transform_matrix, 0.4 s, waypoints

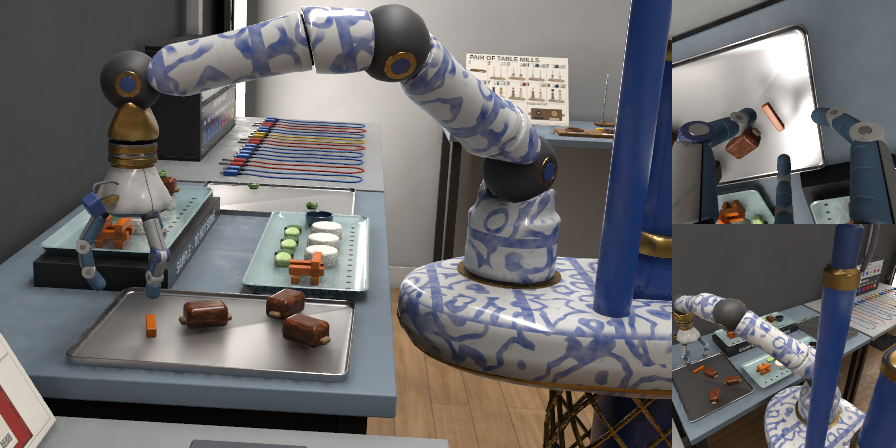R 583 256 76, 0 1 -100, 69 -72 -1, 71, tips 0 -44 147, 38 22 147, -37 22 146. Base. Camera 305 1345 450, 2 -97 -26, -100 -3 5
matrix: 0.723 0.691 -0.004 0.583 0.691 -0.723 0.012 0.256 0.005 -0.012 -1.000 0.076; gripper: 0.071; thumb: 0.000 -0.044 0.147; index: 0.038 0.022 0.147; middle: -0.037 0.022 0.146
base: 0.000 0.000 0.000

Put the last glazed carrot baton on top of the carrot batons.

matrix: 0.724 0.690 -0.003 0.582 0.690 -0.724 0.006 0.255 0.002 -0.007 -1.000 0.021; gripper: 0.075; thumb: 0.000 -0.047 0.147; index: 0.040 0.023 0.147; middle: -0.039 0.023 0.146
